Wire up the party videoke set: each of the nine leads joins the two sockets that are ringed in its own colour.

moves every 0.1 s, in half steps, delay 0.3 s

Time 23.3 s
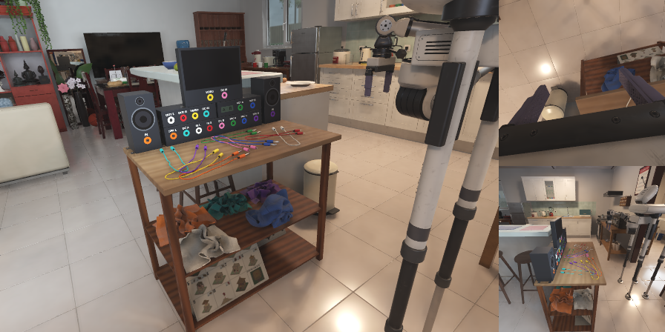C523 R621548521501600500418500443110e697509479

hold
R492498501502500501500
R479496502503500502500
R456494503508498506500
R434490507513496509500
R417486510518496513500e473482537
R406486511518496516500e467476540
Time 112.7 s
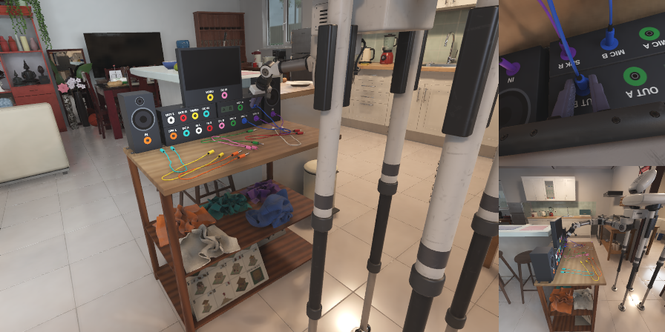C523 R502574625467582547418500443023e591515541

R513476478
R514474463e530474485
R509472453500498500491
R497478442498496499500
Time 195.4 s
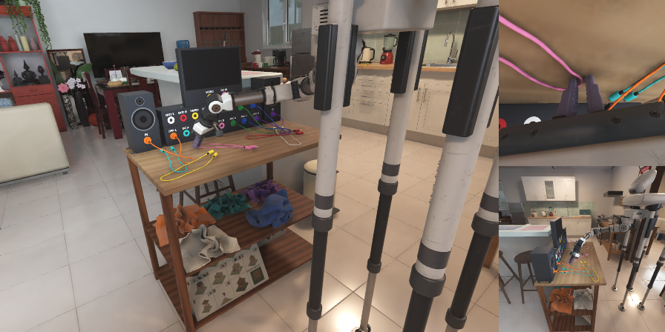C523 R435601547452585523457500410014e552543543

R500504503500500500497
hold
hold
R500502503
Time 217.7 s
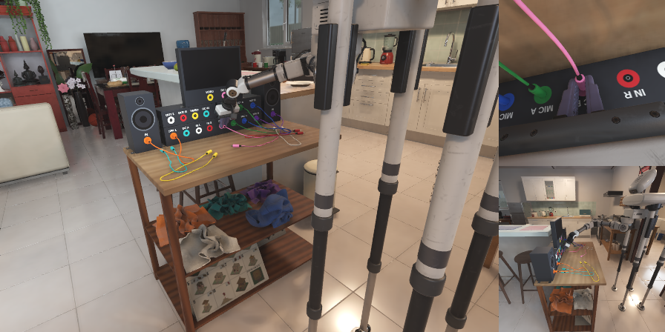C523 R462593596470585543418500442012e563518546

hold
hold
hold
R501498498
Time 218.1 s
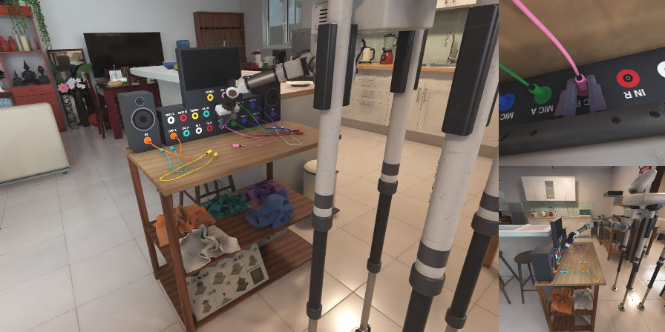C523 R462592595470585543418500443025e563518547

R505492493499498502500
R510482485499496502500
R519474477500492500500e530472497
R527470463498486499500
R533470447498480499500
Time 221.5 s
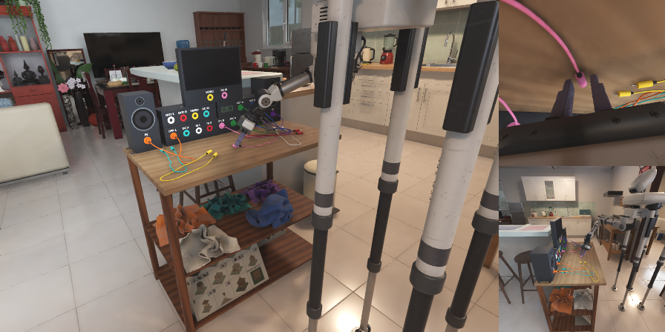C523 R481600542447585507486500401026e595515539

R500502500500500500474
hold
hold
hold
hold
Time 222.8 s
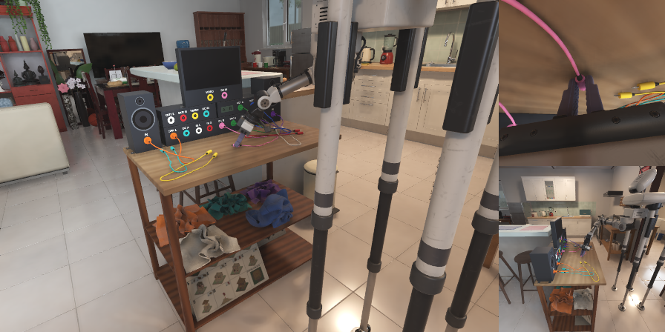C523 R480600542447585507486500401012e595516539

R525404486500520500500e532440476
R526396491500524500500e530430472
R526390501500526500500e530426468
R526394511500526500500e528432464
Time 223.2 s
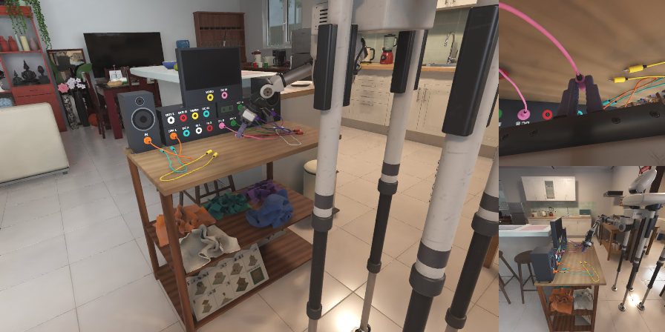C523 R484586539449585512477500403012e599508536

R522402531500526500500e523446467
R512418548500526500500e516484484
R500436566500528500500e500504503
R487454580499528502500e481500513
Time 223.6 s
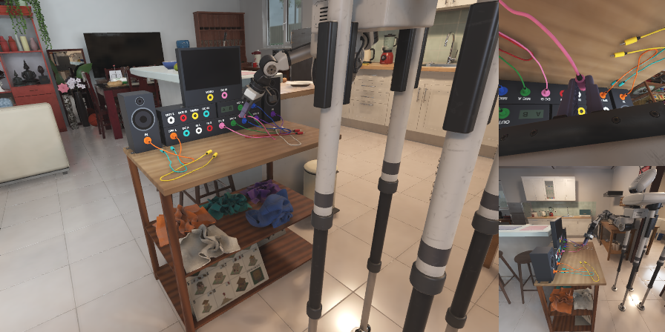C523 R490565540452585521460500408012e605494530

R474474592500528500500e457492523
R462488601502528501500e442494530
R456500603503526500500e433502536
R457506602503526500500e428504535
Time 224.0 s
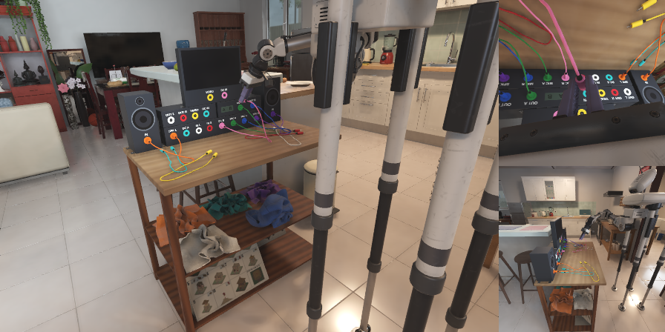C523 R490553554456585529443499418012e605491529

R457510592500526500500e431508532
R457512580502526501500e434510527
R465514563502522501500e443510521
R473514545503516500500
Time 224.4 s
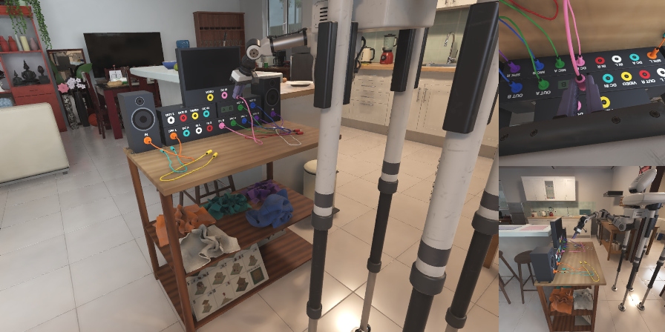C523 R481553574463585537429500429012e593491536

R482510529501512498500
R488508516500508500500
hold
hold
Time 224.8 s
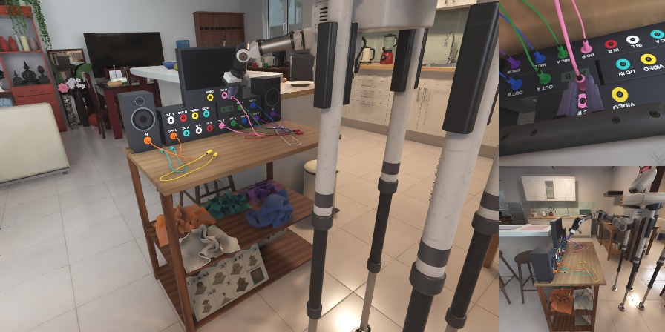C523 R475555585468585542421500439012e581493540

hold
hold
hold
R499498509
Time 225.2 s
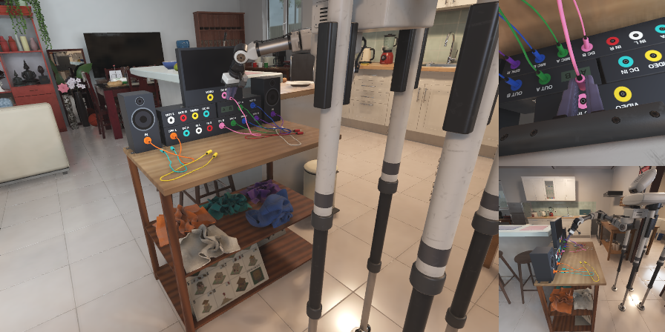C523 R473556587470585543418500442012e578494541

R494496518
R492494529
R488494533502500501500
R487494535
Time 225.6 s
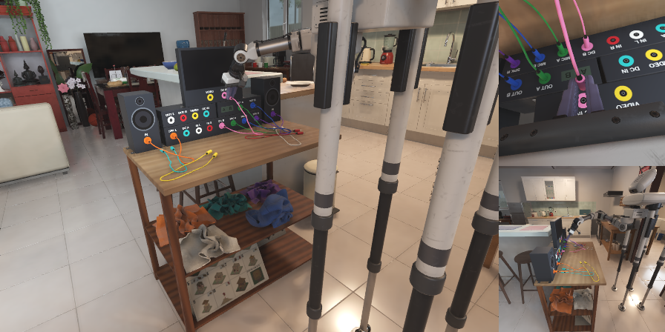C523 R473556589470585543418500442012e578494541

R485496531e479504505
R486498527e478500504
R485498524502502501500
R486498520503502502500
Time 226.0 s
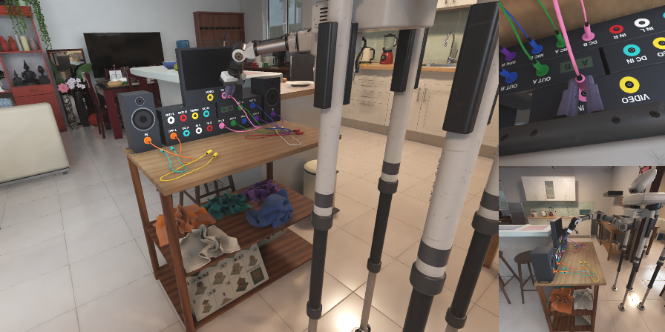C523 R471555595469585543418500442012e575496542

R487498518505500503500
R486498520
R486498520
R490498515505500503500
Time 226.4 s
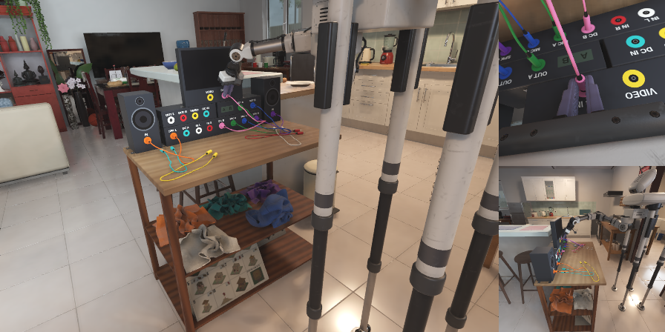C523 R469555599470585544418500443012e571496543

hold
hold
hold
R491498513
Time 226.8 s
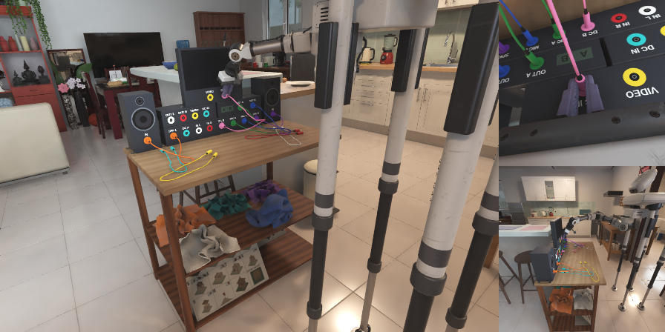C523 R468555600469585544418500442012e570497543

R495498507503500502500
R499498502502500501500
R500498500
R501498498500500500510
hold
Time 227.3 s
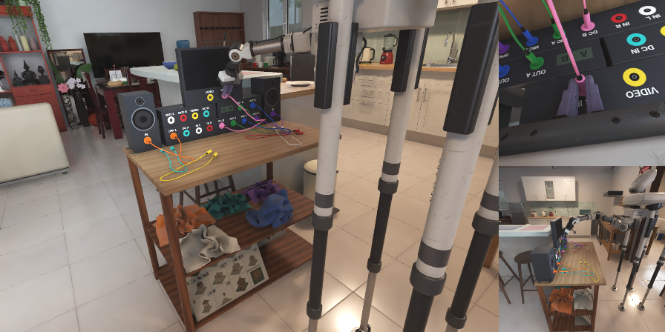C523 R468555600469585544418500442012e570497543

hold
hold
hold
hold
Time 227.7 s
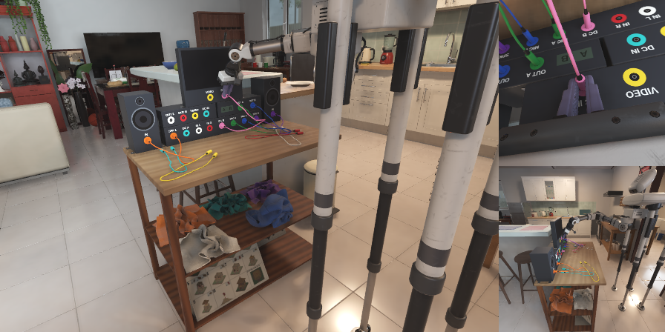C523 R468555600470585543418500442012e570497543

R500500500
R501496498
R505490493
R510482485500502500500
R515476476500504500500e517472490
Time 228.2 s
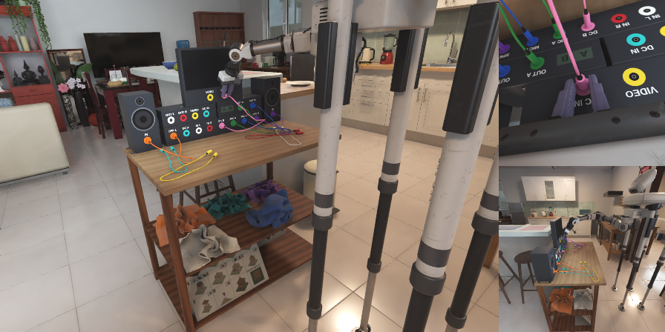C523 R468555599469585544418500442022e571497543

R516472460500506500500
R515474444500508500492
R511484427498512499500e519494494
R502494415498514499500e508502499
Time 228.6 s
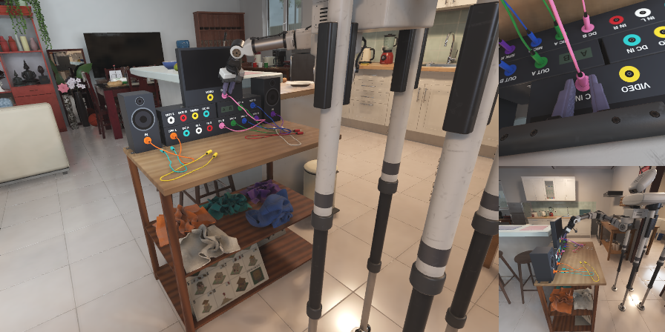C523 R470551596470584544417500444022e573494542

R489508406498516499500e492498501
R478520400500516500500e472488502
R470530395500516500500e455490505
R465534394499516502500e439496506
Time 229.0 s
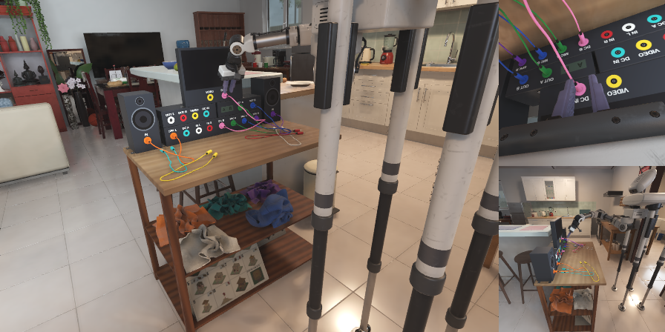C523 R472548581474585547413500451022e576491541

R462536394497518500500e428496505
R462536394498518499500e419500504
R463536393498516499500e411504500
R463536393500516500500e408510498
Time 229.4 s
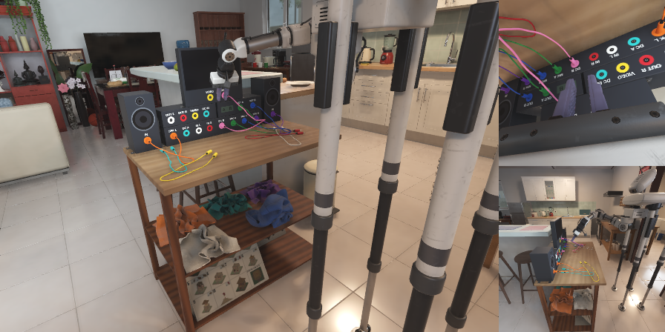C523 R466554560479584549408500462014e568489541

R462536394500516500500e401512494
R462536394500518500500e398514488
R462536394497518500500e394520480
R463538393497518500500e393526475
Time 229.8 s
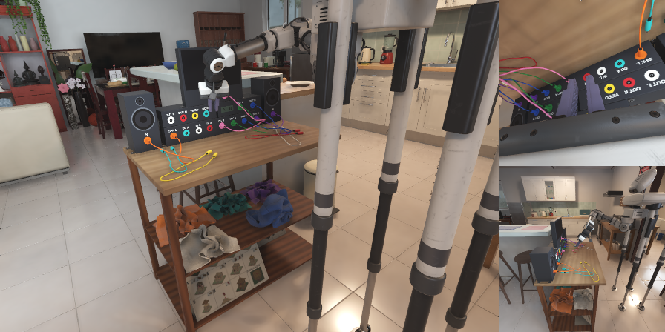C523 R459561539486584552404500473014e551490542

R462536394500516500500e393528468
R462534394500516500500e393520458
R463536393500516500500e394518449
R462536394500518500500e395520440
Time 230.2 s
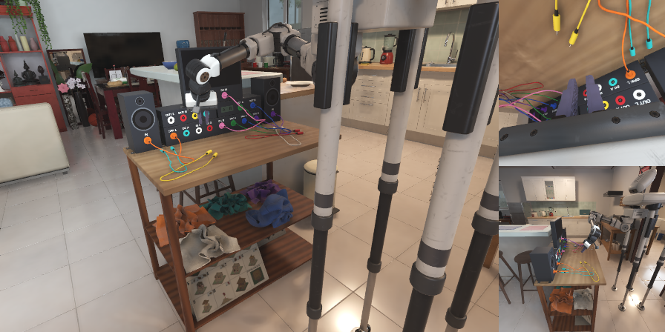C523 R451568518492585552401500485014e530494538

R464536396500516500500
R464536398497516500500
R469536409499516502500
R471536423500514500500e437536443
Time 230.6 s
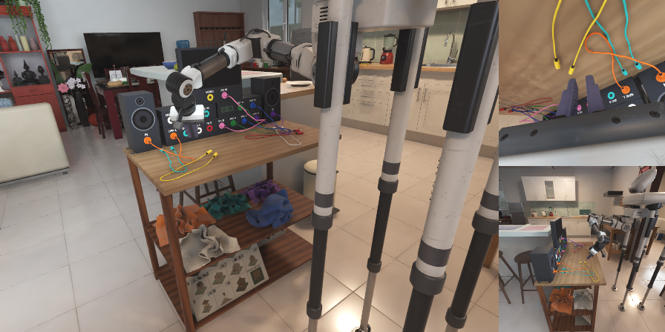C523 R444575496499584554400500497014e508498528

R477532442500512500500e452526451
R484526457499510502500
R490518476499506502500
R495514489500504500500
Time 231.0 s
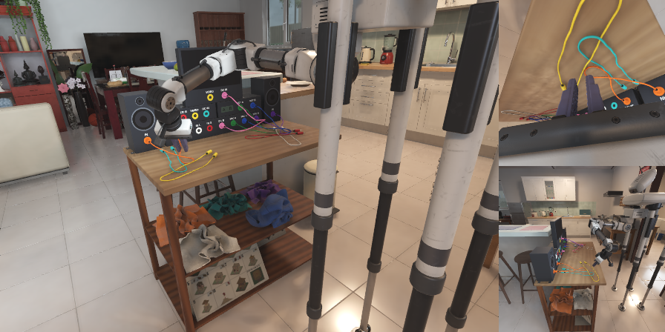C523 R438582479504584553400501507014e492507516

hold
hold
hold
hold
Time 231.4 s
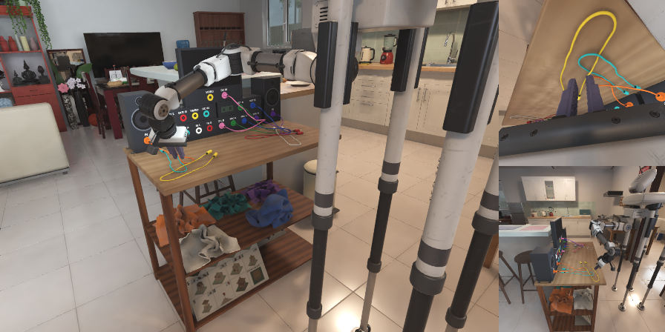C523 R436586474506585553401500512014e487510511

hold
R501508506
R503518510499502502500
R504532518499504502500
R505542523500506500500
R506546526e506522509
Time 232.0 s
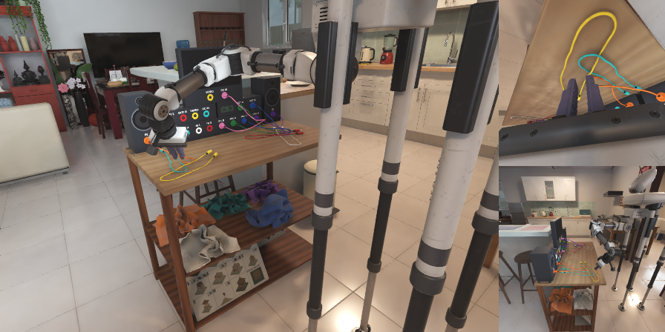C523 R436586475506585553401500512014e487511511

R506544526500504500500e507516510
R505536523
R503530520
R502524514
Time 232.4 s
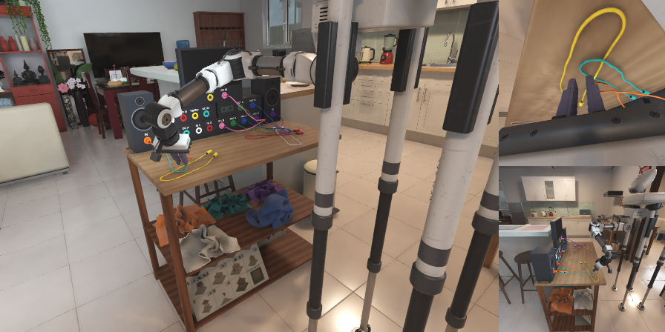C523 R437594479508585552401500515014e488515513

R500516510
hold
R502502501
R500500500500500500496
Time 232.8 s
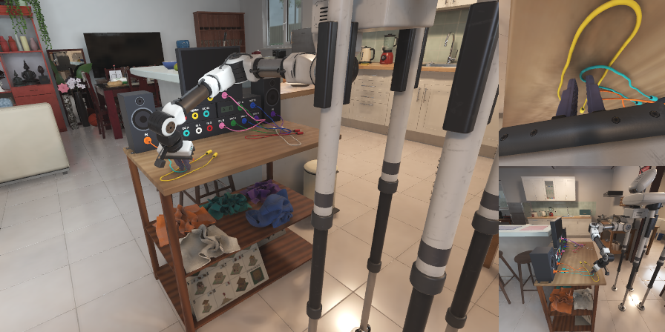C523 R438601483508585552401500516014e490518514

hold
hold
R500500500500500500497
R500500500500500500497
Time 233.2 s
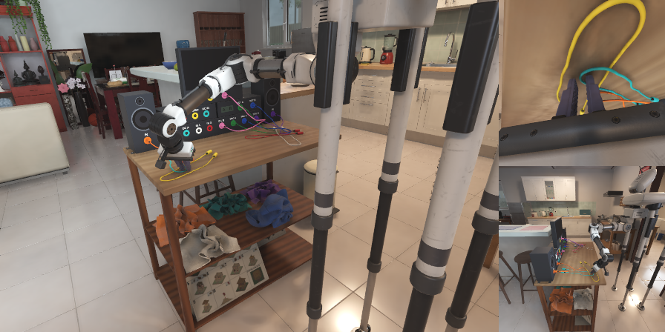C523 R438601484508585552401500516014e490518515

hold
R500500500500500500497
hold
hold
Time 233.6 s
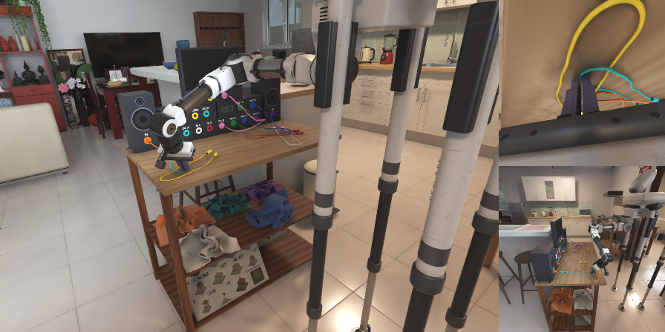C523 R438601484508585552401500516005e490518515

R503496500
R504490498
R506480499498500499505
R508470503497500500500
R510454507494500501500e517466517
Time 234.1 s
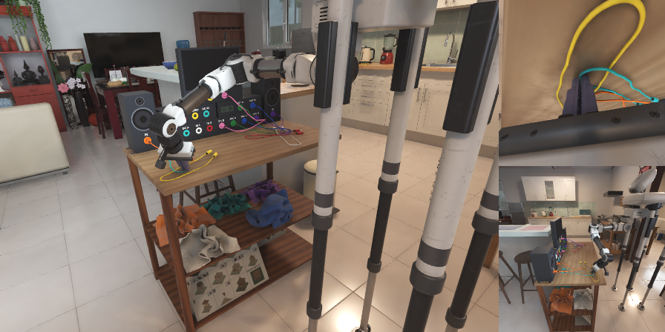C523 R438601483508585552401500516002e490518515

R513438509494500501505
R515422510492500501500
R515410513489500502500
R513398517486500502500e546446533
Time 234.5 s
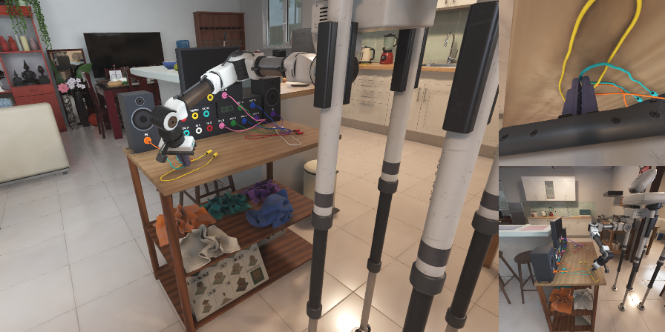C523 R439596484508586551401500516003e492514517

R511392515484500501500e546442528
R509388511486498500500e544446524
R509390511487494501500e544454521
R507392510490490500500e538456515
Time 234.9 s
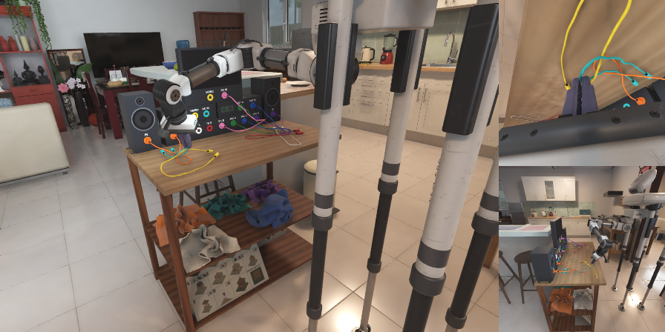C523 R442578487506589544401499515003e500505524

R506396509492484501500e536458511
R503400507494476501500e533458506
R504406508496470499500e531462505
R504410505498466499500e529464504
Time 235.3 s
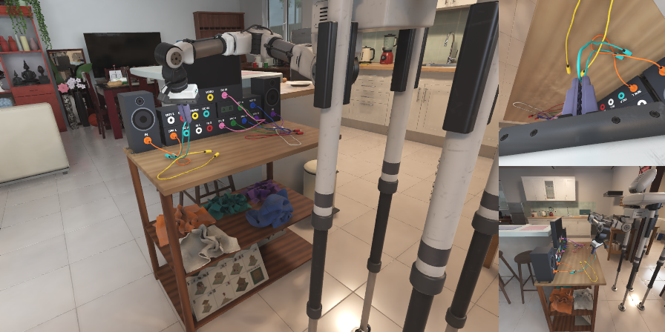C523 R444556489504593536401500512003e509495528

R504414505500462500500e529468504
R504414505500460500500e528470503
R505416506500460500500e528474503
R503414507500460500500e526476501
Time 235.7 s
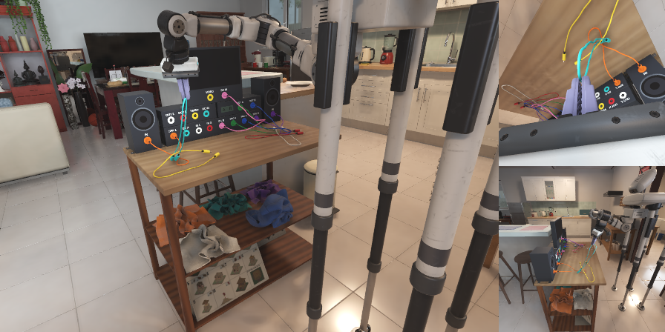C523 R445536491497595533400500492003e516487529

R503416507502460501500e523480502
R503420507502462501500e520480500
R503430507500466500500
R501442506501472498500
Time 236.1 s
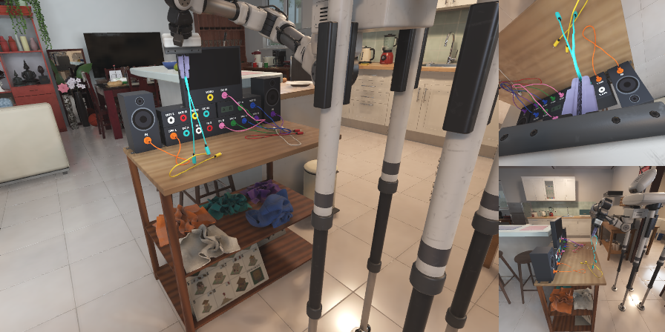C523 R446519492488595530406499465003e521481530

R502454504501478498500
R500468503500484500500
R502480501500490500500
R499492502
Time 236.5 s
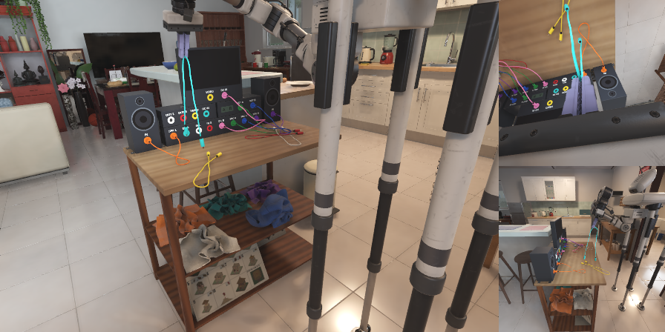C523 R446504493481594527418499443003e525478530

R500496500500498500500
hold
hold
hold
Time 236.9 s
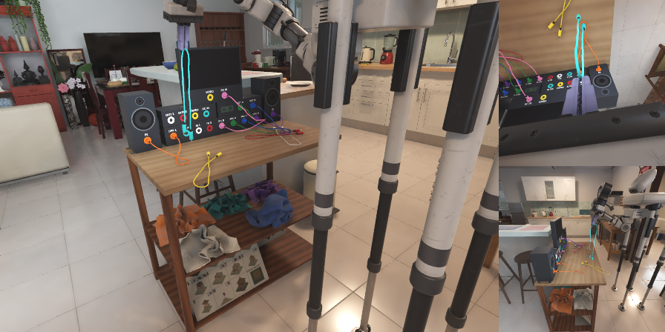C523 R446500494479594526423500437003e525478529

hold
hold
hold
hold
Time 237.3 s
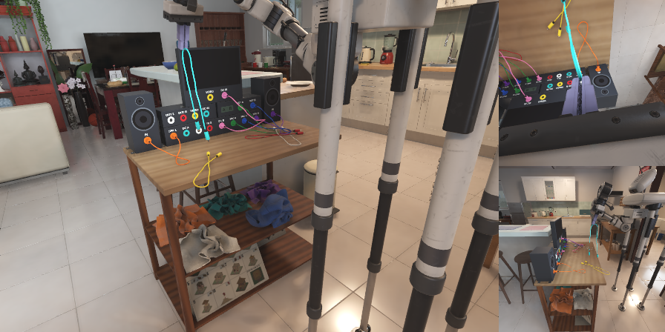C523 R446500494479594525423500436003e525478530

hold
hold
hold
hold
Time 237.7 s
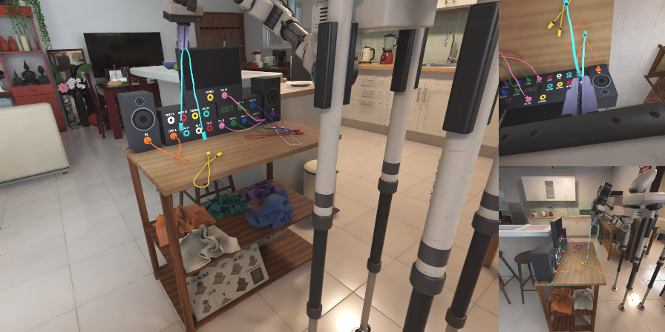C523 R446500494479594525423500436003e525478530

hold
hold
hold
hold
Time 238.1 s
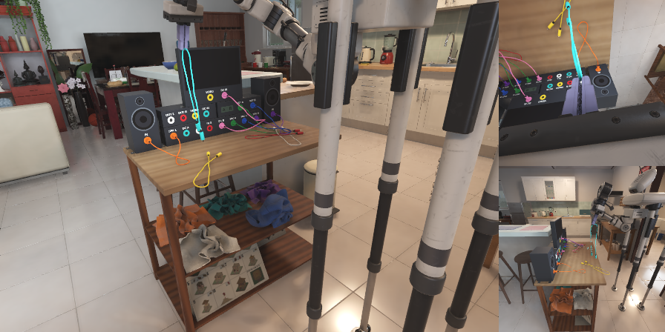C523 R446500493479594525423500436003e525478530

hold
hold
hold
hold
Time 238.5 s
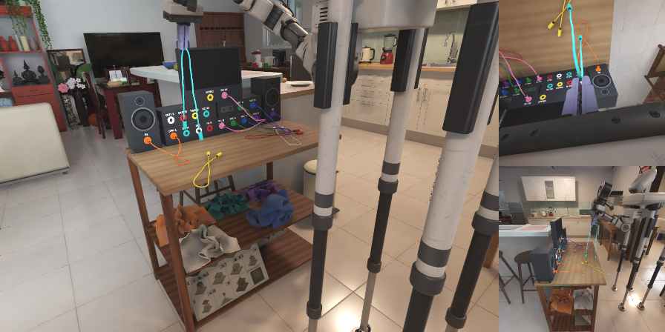C523 R446500494479594525423500436003e525478530

hold
hold
hold
hold
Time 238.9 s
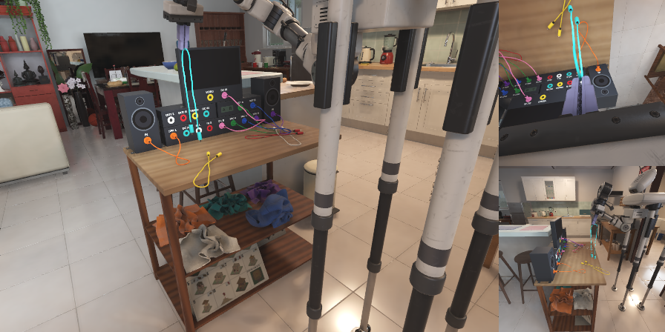C523 R446500493479594525423500436003e525478530

hold
hold
hold
hold
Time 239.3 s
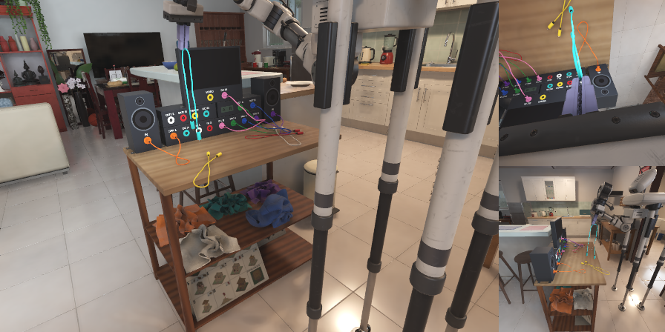C523 R446500494479594525423500436003e525478530

hold
hold
hold
hold
